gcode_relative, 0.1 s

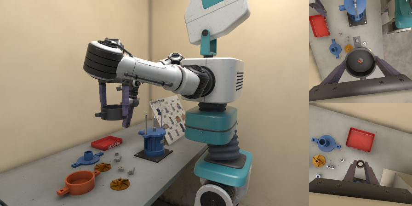R 537 8 148, 22 2 -97, 10 -99 0, 31. L 369 285 292, 0 0 -100, -100 2 0, 110. Base. Camera -190 880 457, 51 -84 -16, -85 -52 1

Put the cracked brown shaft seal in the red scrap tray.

T1 G91 G1 X20.3 Y1.7 Z-13.8 A0.2 B-1.3 C0.6 S20.8
T2 G91 G1 X0.0 Y0.0 Z0.0 A0.0 B0.0 C0.0 S99.6
